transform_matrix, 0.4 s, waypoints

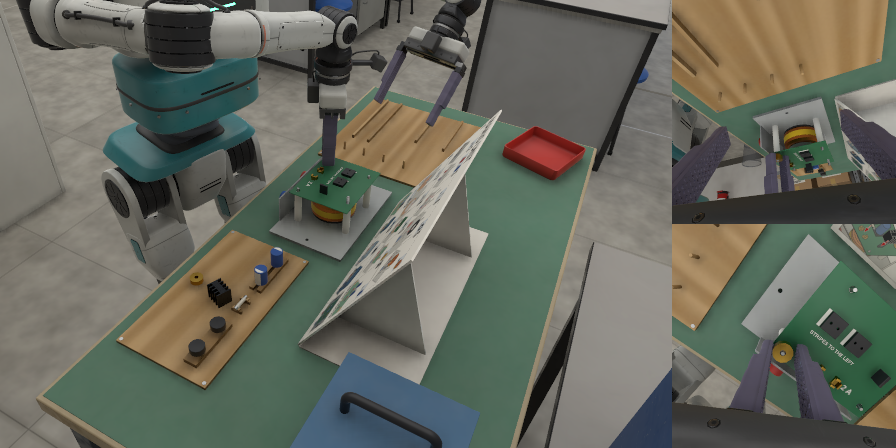R 360 95 87, -1 0 -100, 71 -70 -1, 26. L 388 306 128, 2 -64 -77, 100 3 0, 128. Base. Camera 973 -582 686, -49 58 -65, 73 68 5
right matrix: 0.700 0.714 -0.006 0.360 0.714 -0.700 0.002 0.095 -0.003 -0.005 -1.000 0.087; gripper: 0.026
left matrix: -0.022 1.000 0.021 0.388 0.766 0.030 -0.642 0.306 -0.642 0.002 -0.766 0.128; gripper: 0.128
base: 0.000 0.000 0.000

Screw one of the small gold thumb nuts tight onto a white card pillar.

right matrix: 0.703 0.712 0.001 0.361 0.712 -0.703 -0.003 0.098 -0.001 0.003 -1.000 0.087; gripper: 0.025
left matrix: -0.022 1.000 0.020 0.389 0.766 0.030 -0.642 0.306 -0.643 0.001 -0.766 0.128
